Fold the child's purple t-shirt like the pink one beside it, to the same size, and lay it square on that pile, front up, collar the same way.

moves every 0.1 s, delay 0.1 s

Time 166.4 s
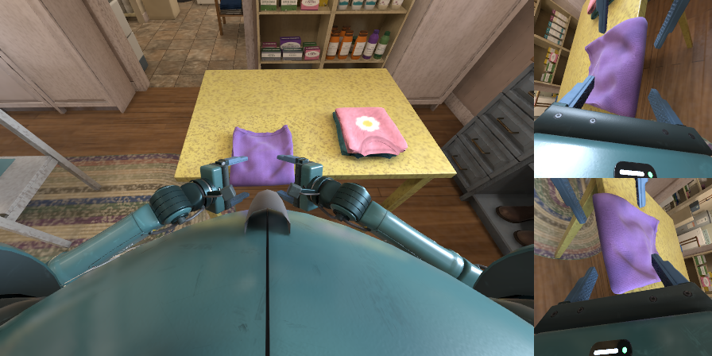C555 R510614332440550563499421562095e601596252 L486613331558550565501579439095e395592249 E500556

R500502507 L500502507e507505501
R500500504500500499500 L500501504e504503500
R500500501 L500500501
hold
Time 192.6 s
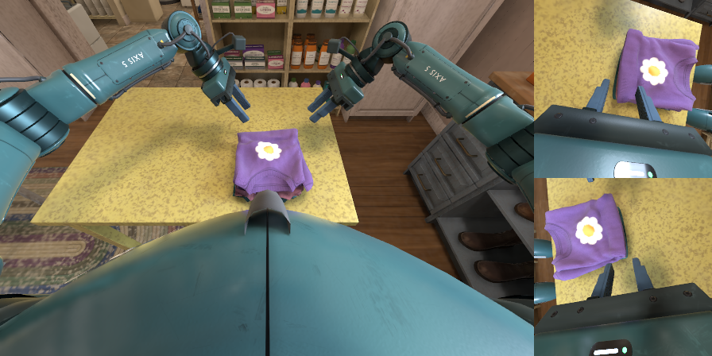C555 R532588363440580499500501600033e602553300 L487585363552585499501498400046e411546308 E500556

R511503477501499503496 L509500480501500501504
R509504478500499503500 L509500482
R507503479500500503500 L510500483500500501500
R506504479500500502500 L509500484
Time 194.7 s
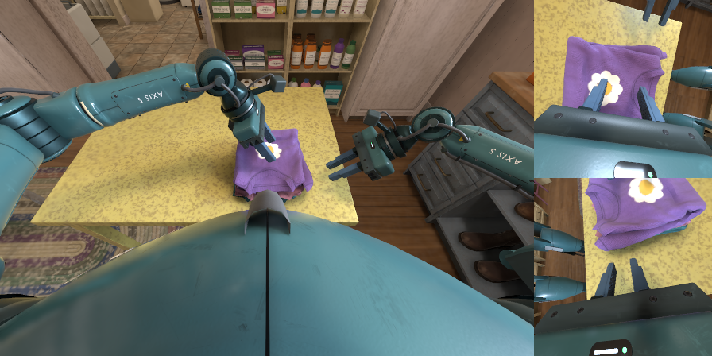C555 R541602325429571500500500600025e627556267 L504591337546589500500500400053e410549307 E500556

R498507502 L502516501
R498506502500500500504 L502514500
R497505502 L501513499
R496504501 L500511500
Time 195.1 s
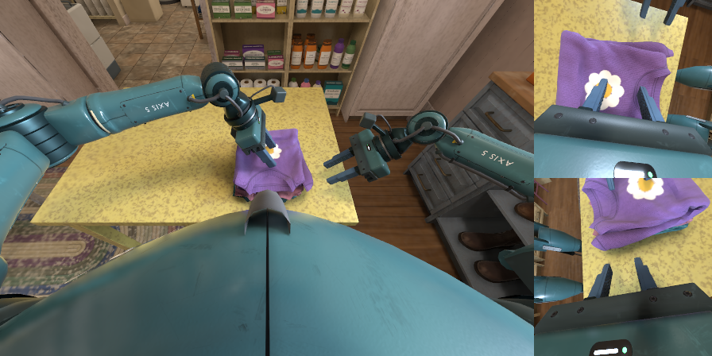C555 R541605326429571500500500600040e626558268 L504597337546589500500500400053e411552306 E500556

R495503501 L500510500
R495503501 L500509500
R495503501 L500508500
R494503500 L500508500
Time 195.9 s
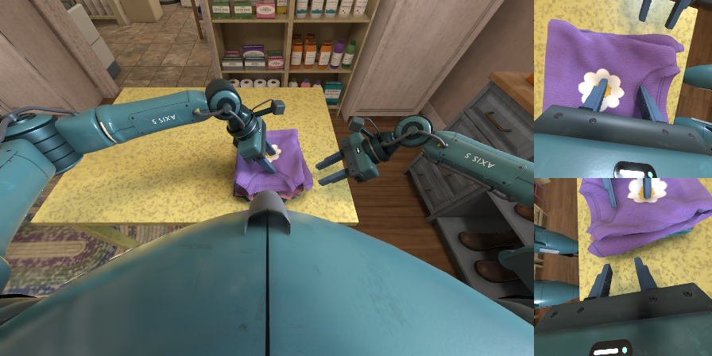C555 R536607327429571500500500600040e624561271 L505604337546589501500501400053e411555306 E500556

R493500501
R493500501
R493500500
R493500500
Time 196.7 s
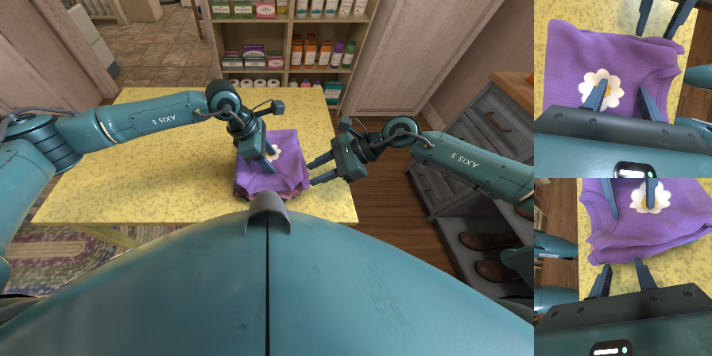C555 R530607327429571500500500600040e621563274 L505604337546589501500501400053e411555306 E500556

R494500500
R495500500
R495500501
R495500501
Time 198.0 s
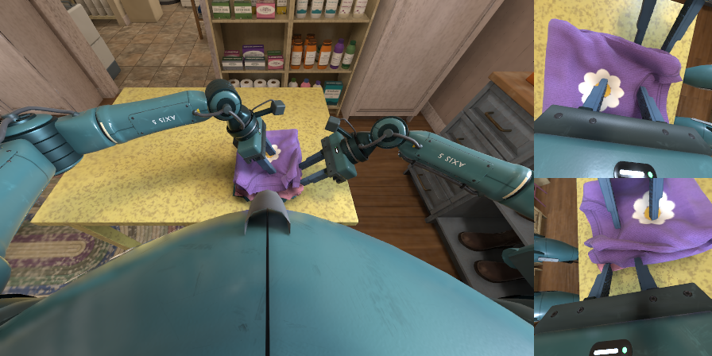C555 R524607327429571500500499600040e618565277 L505604337546589501500501400053e411555306 E500556

R506500500
R508500501
R508500501
R509499500
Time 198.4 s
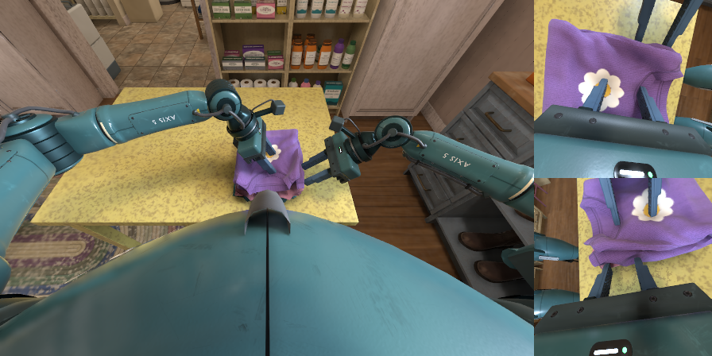C555 R526607327429571500500500600040e619564276 L505604337546589501500501400053e411555306 E500556

R509499500
R509499501
R509499501
R509498500
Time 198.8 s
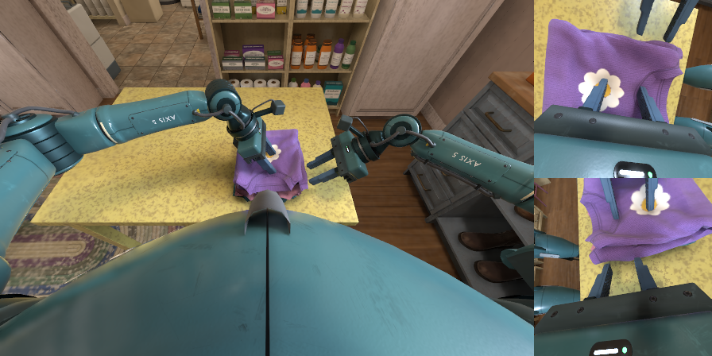C555 R531606327429571500500500600040e621562274 L505604337546589501500501400053e411555306 E500556

R509497500
R510496500
R511496500
R510495500
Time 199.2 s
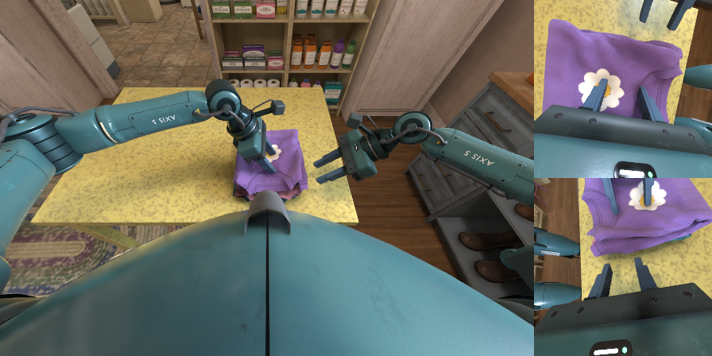C555 R535605327429571500500500600040e623561272 L505604337546589501500501400053e411555306 E500556

R510494501
R511493501
R510493500
R506496500
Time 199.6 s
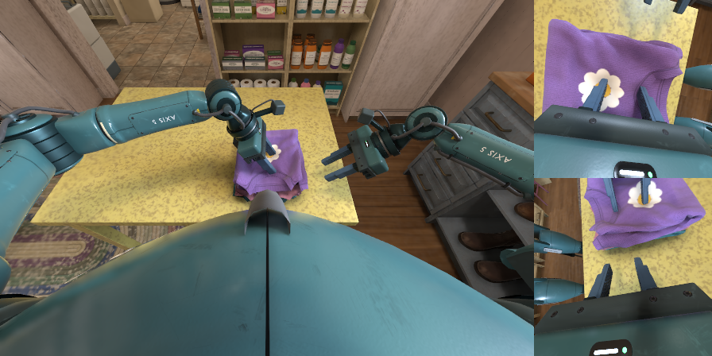C555 R540602327429571500500500600040e625558269 L505604337546589501500501400053e411555306 E500556

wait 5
R500501501
hold
hold
hold
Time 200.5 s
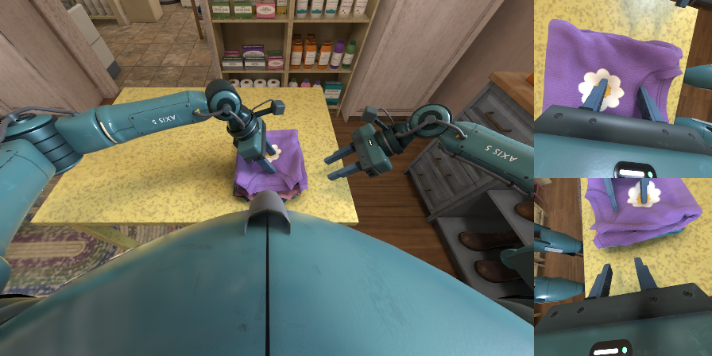C555 R541601327429571500500500600040e626557269 L505604337546589501500501400053e411555306 E500556

L499499500
L499495500
L499492500
L499490499
L498490499
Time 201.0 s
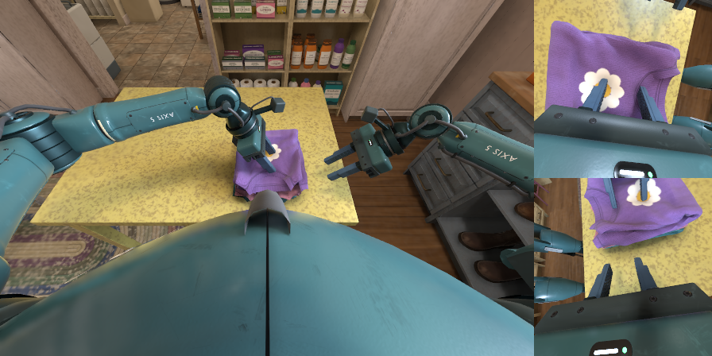C555 R540601327429571500500500600040e626557269 L504601337546589500500500400053e411554306 E500556

L498490500500500499500
L498490500
L497490499
L496490498500500499500
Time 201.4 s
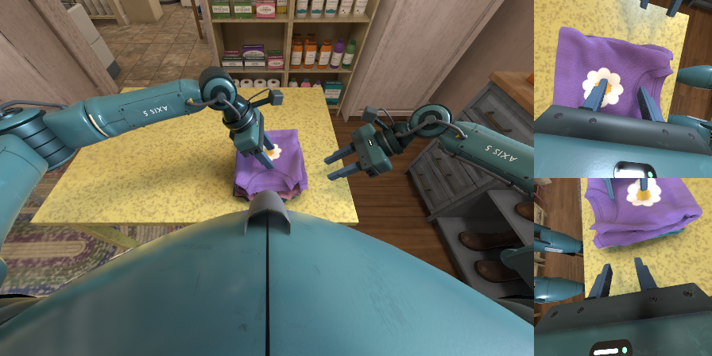C555 R540601327429571500500500600040e626557269 L503597336547589500500500400053e410552306 E500556

L495491498500500498500
L493491498
L491491497499500498500
L490490497499500497500
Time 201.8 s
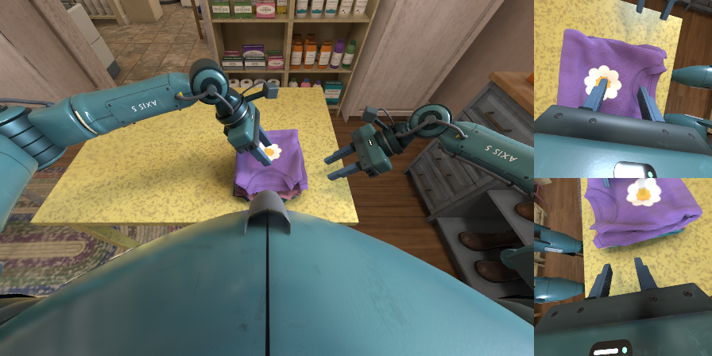C555 R541601327429571500500500600040e626557269 L501593336548588500500500400053e407551304 E500556

L488490496500500497500
L487491495500500498500
L487491495500500498500
L492494497
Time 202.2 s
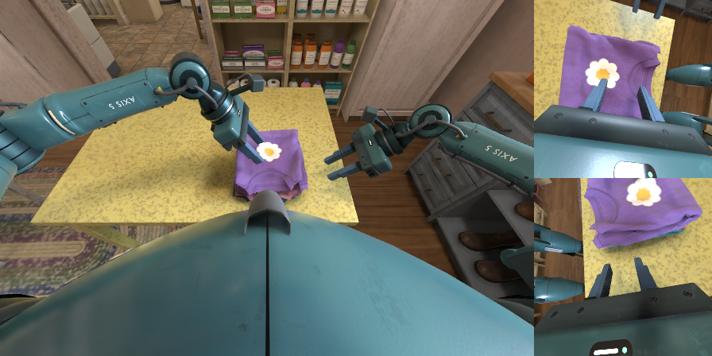C555 R541601327429571500500500600040e626557269 L496588334552586500500500400053e401550301 E500556

hold
hold
R497493500500500499500 L495501497500500499497
R494486499500500498497 L489501493
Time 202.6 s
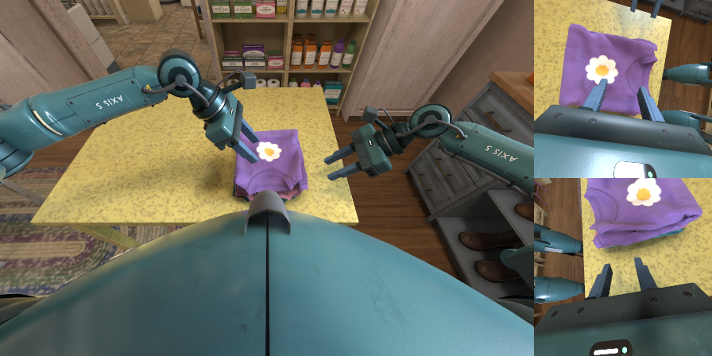C555 R540601327429571500500500600040e626557269 L494587333553585500500500400053e398549299 E500556

R492484499500500497500 L488501492
R492487499500500497500 L490501492500500499493
R492489499500500498500 L491501493
R492491498500500497500 L491501493499500499497
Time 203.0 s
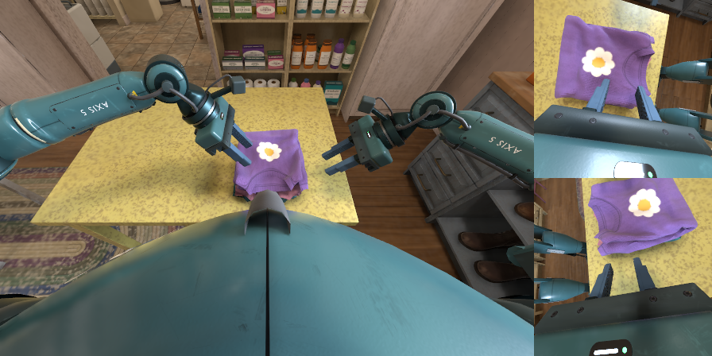C555 R537595327432573500500500600037e625556271 L489587330554584501500500400043e393550295 E500556

R491494499500500497500 L491502494
R490497499500500497496 L492503495500500500496
R489500499500500496500 L493504495
R487501499500500496495 L493505495500500500495
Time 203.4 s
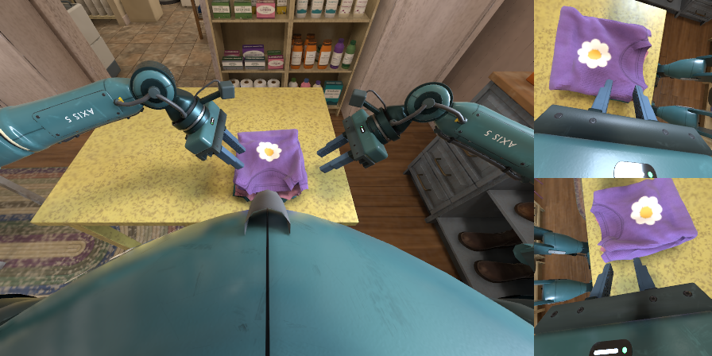C555 R533592326436576500500500600036e623556275 L485588327555584500500500400036e390550291 E500556

R486503499500500496500 L494508496
R486505498500500496500 L495509496
R488505499500500497500 L496509497
R490506499500500497500 L497509498
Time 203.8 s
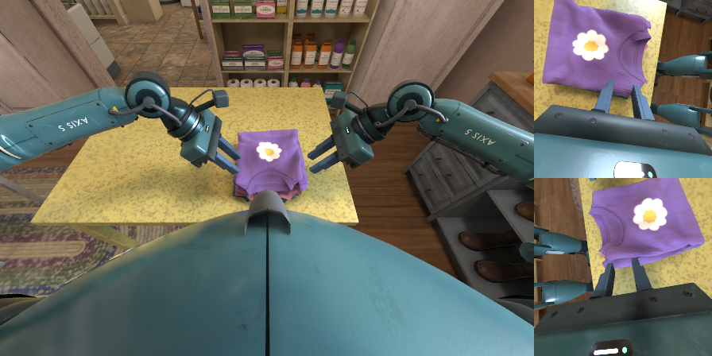C555 R527594326441580500500500600031e619557280 L483591325555584500501500400031e387551288 E500556

R493506500 L498509499
R496506500500500499500 L499509500
R497507500500500499500 L500508501
R497507500500500499500 L501508500
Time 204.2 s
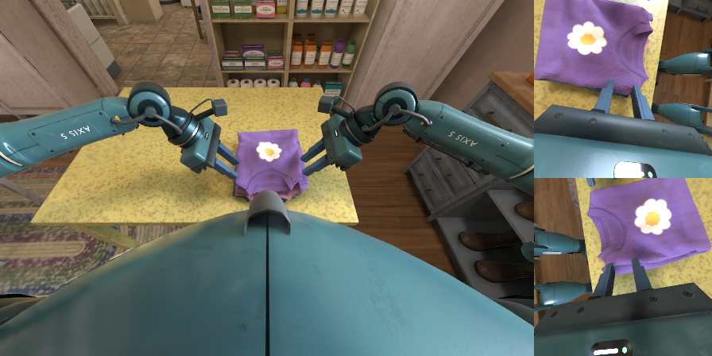C555 R524596326443582500500500600031e617559283 L482595324555584500500500400031e387552287 E500556

R497508500500500499500 L501508500
R497508500500500499500 L501508500
R497508500500500499500 L502508500500501500497
R498508501500500499497 L502508500500500500496
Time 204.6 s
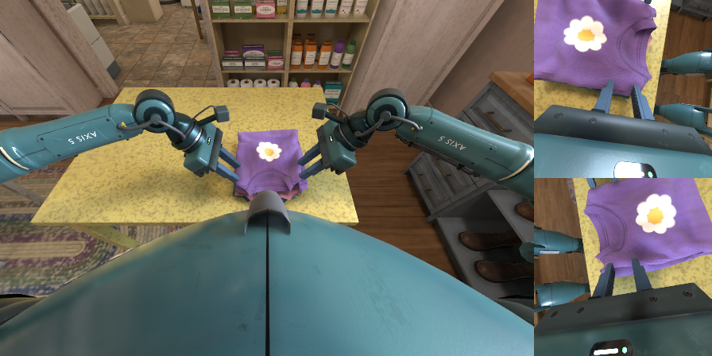C555 R523600325444583500500500600031e615560284 L482599325555584500501500400031e387554287 E500556

R499509501500500499496 L502508500
R499509500 L503508500500500500503
R499509500500500500503 L504508500
R499509500 L504508500
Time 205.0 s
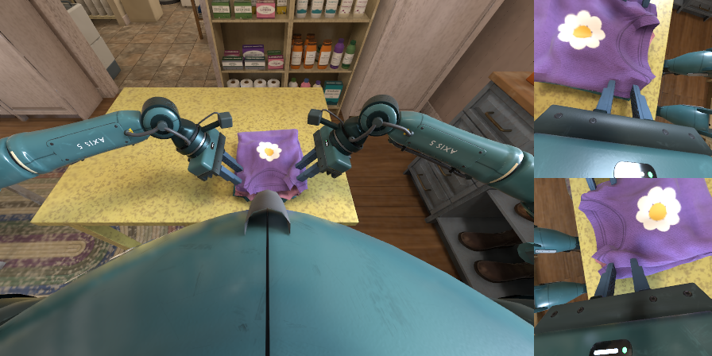C555 R522603326446584500500500600027e614562284 L483602325555584500500500400028e388555287 E500556

R500507500 L503505500
R500503500 L501503499
hold
hold
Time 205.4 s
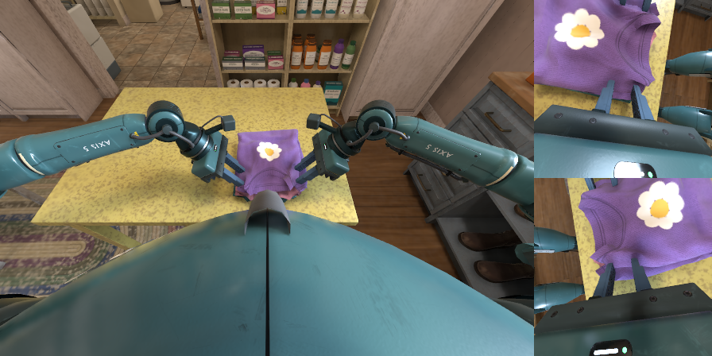C555 R522606326445584500500500600029e614563284 L484604325555584500500500400030e389556288 E500556

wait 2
R500498500 L501499500
R501494500 L501494500
R501491500 L500491500
R502490500 L499490499
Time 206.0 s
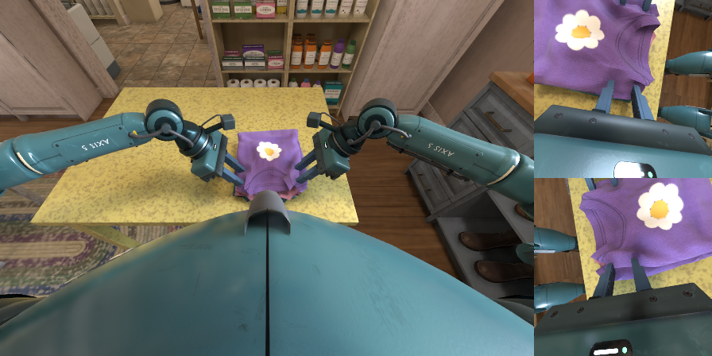C555 R522604325445584500500500600030e614562284 L484603325555584500500500400030e389556288 E500556

R502490500500500501500 L498490500500500499500e497492500
R502490500 L497491501
R503491500 L497492500
R503492500500500501504 L497492500500500499504
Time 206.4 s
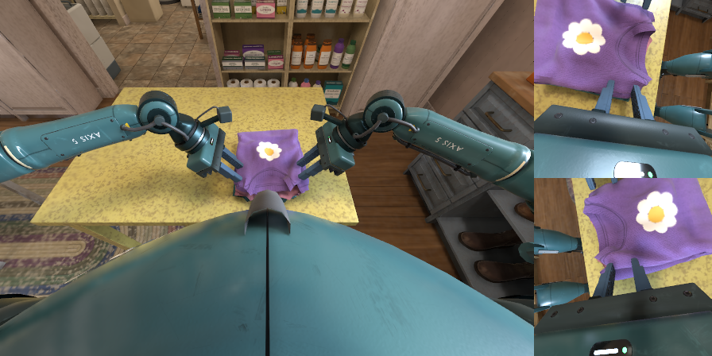C555 R523600325445583500500500600030e615561284 L483598325555583500500500400030e388553288 E500556

R504492500 L496492500
R505492500500500502512 L495492501500500498513
R507493501500500502500 L493492502500500498500
R509493502500500502515 L491493502500500498514
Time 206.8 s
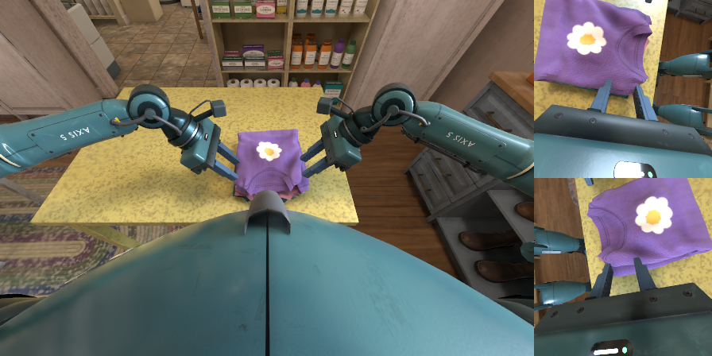C555 R525596326443582500500500600042e617559283 L481595325557582500500500400043e386552286 E500556

R510493503500500503500 L489493503500500497500
R511494503500500503517 L489493503500500497517
R512495503500500502500 L489495504500500498500
R512496503500500502516 L488496504500500498517
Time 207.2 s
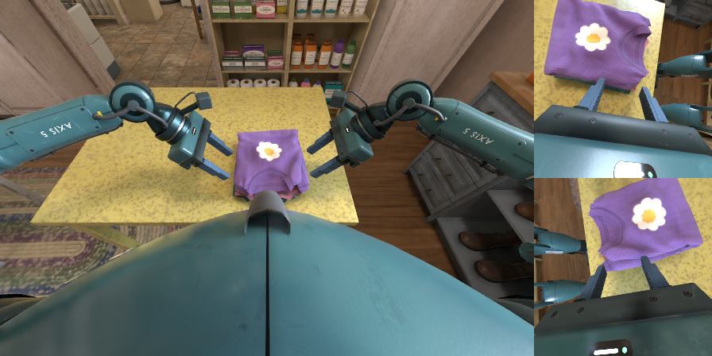C555 R529593327440580500500500600066e620557280 L477591326560580500500500400066e383550283 E500556

R512497503500500502500 L487497504500500498500
R513497504500500502517 L487498504500500498517
R513498505 L486498505
R515499505499500501519 L485498506500500498519
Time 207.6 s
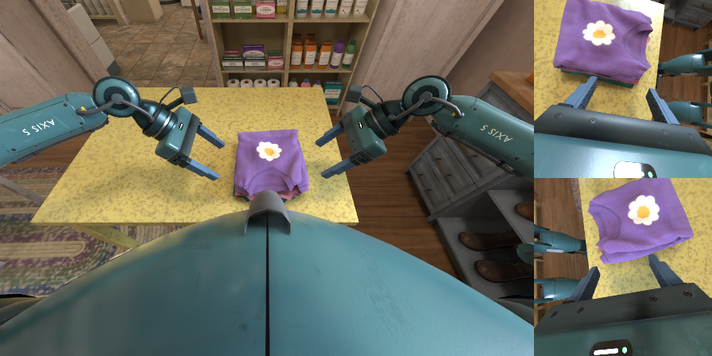C555 R535591328437578500500500600091e623556276 L471590328562578500500500400091e380549279 E500556

R516499505500500502500 L485499506
R515499505 L485499506500500499500
R509499503500500501500 L491500504
hold
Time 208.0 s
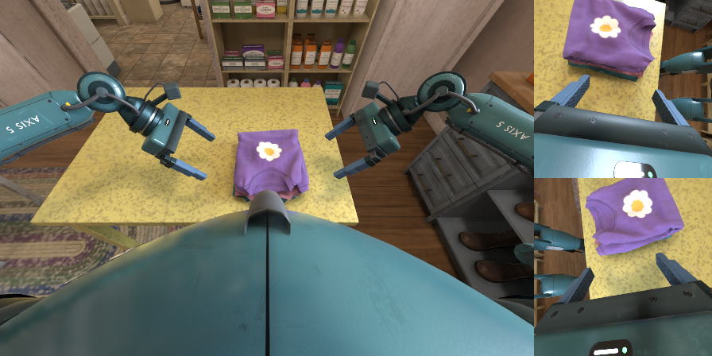C555 R541591331436577500500500600110e625554273 L465589330564577500500500400110e378548276 E500556

L500500500
hold
hold
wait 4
R504491496500500496500 L495492497500500503500
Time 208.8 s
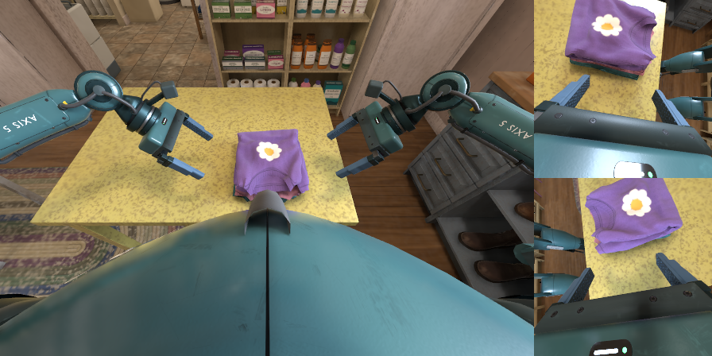C555 R542591331436576500500500600110e625554273 L464589330564577500500500400110e378548275 E500556

R507483493500500493500 L491484493500500507500
R508481491500500492500 L490481492500500508500
R508482492500500492500 L491481493500500508500
R508482493500500492500 L491482493500500508500
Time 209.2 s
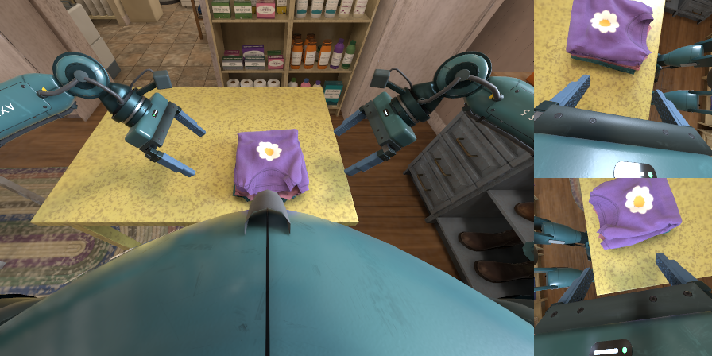C555 R545584328443582500500500600110e626551273 L460583328557582500500500400110e376545275 E500556

R509482493500500493500 L491482493499500507500
R509482493500500494500 L491482494499500506500
R508483493500500494500 L491483494500500506500
R508483494500500494500 L491483494500500506500
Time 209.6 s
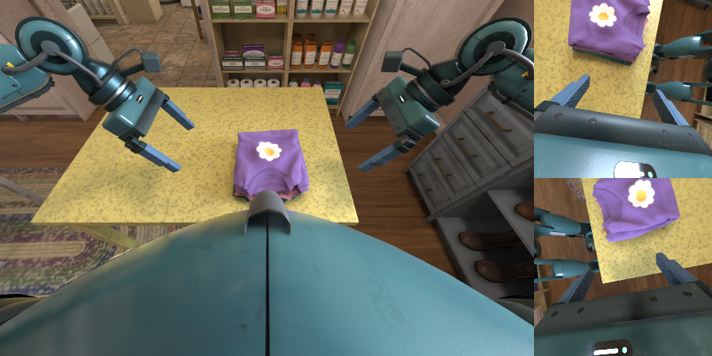C555 R549576325452588501500500600110e627546274 L456574325548588500500500400110e376541275 E500556

R508483494499499494500 L492483494500500506500
R508484494499499494500 L492484494500501506500
R508484495500500494500 L492484495500501506500
R508484495500500495500 L492484496500500505500
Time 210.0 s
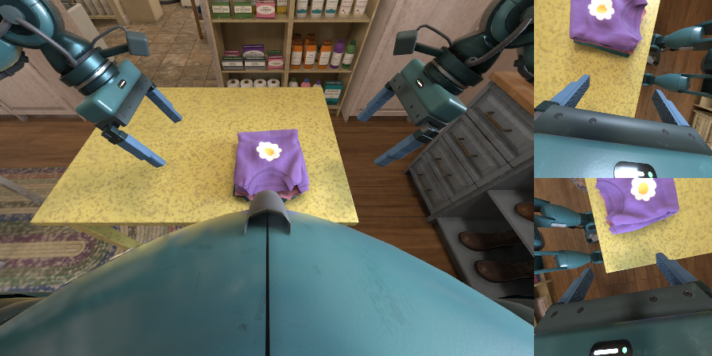C555 R552568322461592500500500600110e627543275 L452567322539592500500500400110e376537275 E500556

R508486495500500496500 L493485496500500504500
R505491497500500497500 L495491497500500503500
hold
hold
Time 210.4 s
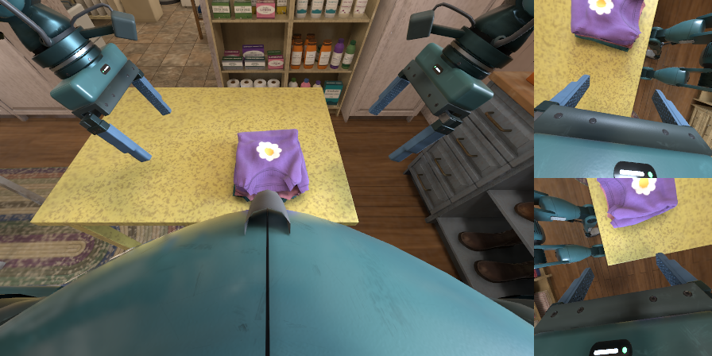C555 R555563321466594500500500600110e627540276 L450562320534594500500500400110e376534276 E500556

hold
hold
hold
hold
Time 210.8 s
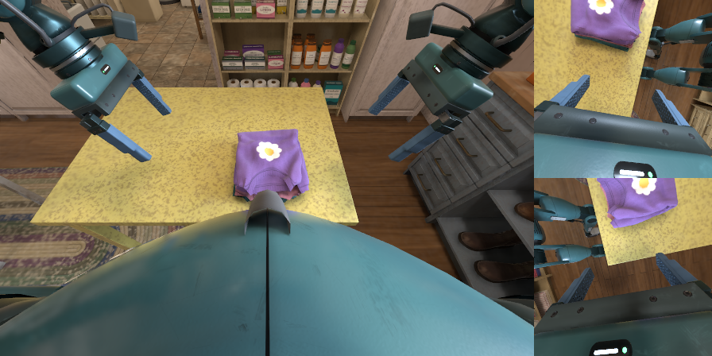C555 R555563321466594500500500600110e627540276 L450562320534594500500500400110e376534276 E500556

hold
hold
hold
hold
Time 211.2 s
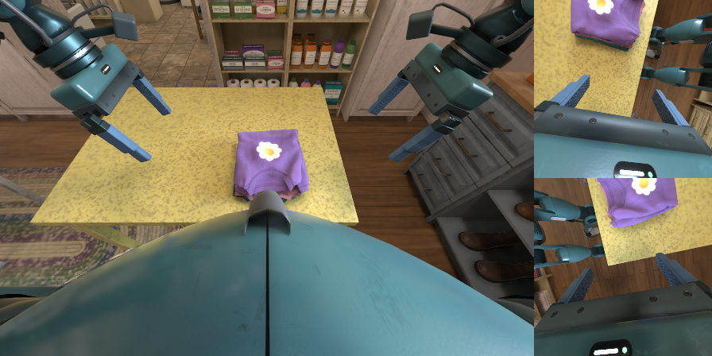C555 R555563321466594500500500600110e627540276 L450562320534594500500500400110e376534276 E500556

done
